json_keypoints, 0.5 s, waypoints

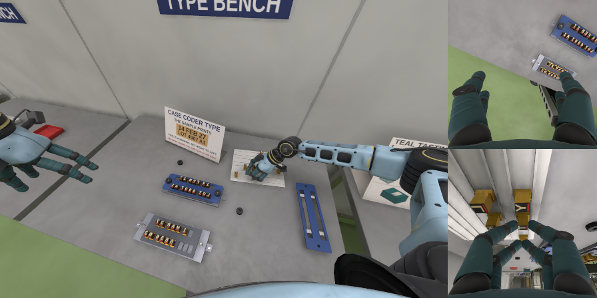R 479 -198 48, 16 46 -87, -95 32 0, 13, tips 19 -13 131, 19 16 131, -19 6 131, -19 -7 131. L 382 340 317, 0 0 -100, 0 -100 0, 112, tips 19 66 131, 19 -66 131, -19 -66 131, -19 66 131. Base. Camera 131 -13 621, 66 -11 -74, -17 -99 0
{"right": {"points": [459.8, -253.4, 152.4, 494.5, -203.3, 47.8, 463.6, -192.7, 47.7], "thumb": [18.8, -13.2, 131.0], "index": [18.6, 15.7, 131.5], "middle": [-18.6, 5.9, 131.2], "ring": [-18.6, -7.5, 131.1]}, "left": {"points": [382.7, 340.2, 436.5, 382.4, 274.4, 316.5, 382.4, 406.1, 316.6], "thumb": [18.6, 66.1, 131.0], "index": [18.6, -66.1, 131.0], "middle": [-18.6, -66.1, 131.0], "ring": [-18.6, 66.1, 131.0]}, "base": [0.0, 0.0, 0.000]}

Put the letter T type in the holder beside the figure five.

{"right": {"points": [454.1, -246.0, 185.4, 482.8, -193.8, 80.7, 463.9, -187.3, 80.7], "thumb": [18.8, 2.2, 123.8], "index": [18.6, -8.5, 119.6], "middle": [-18.6, -14.9, 118.1], "ring": [-18.6, 13.7, 118.9]}, "left": {"points": [382.6, 340.0, 436.6, 382.4, 274.2, 316.6, 382.4, 405.9, 316.7]}}
